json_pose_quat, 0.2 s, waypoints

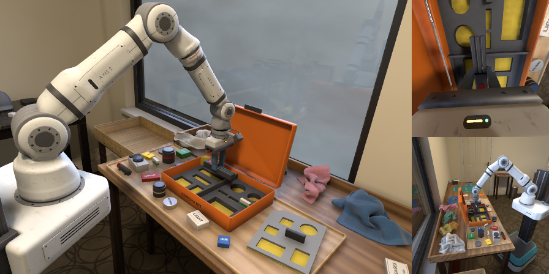R 530 -305 116, -1 0 -100, -93 38 1, 29. Camera -399 -601 645, 86 33 -39, 37 -93 5
{"arm": {"position": [0.530, -0.305, 0.116], "rotation": [0.004, 0.559, -0.829, -0.002], "gripper": 0.029}}

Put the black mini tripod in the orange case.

{"arm": {"position": [0.577, -0.270, 0.113], "rotation": [0.000, 0.553, -0.833, 0.002], "gripper": 0.000}}
